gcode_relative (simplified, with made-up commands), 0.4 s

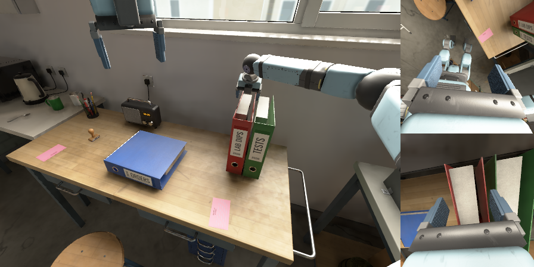R 757 -582 334, 28 -27 -92, -69 -72 0, 82. L 538 -78 607, 0 0 -100, 0 -100 0, 94. Camera 147 -38 696, 72 -34 -60, -43 -90 0

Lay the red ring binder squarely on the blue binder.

T1 G91 G1 X-4.0 Y14.3 Z-22.1 A2.6 B4.3 C0.1 S82.3
